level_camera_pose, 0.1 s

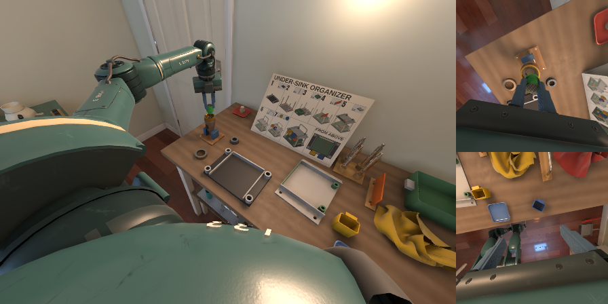R 462 249 -72, 0 100 0, 79 0 -62, 110. L -83 356 620, 0 100 0, 97 0 24, 23. Base. Head 38 47. Camera 546, 0 73 68, 100 0 0
R615562232500600500579500438110 L479589405500600500597500524023 B500500500 E500500

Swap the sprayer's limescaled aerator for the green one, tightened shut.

L479591406500600500597500524000
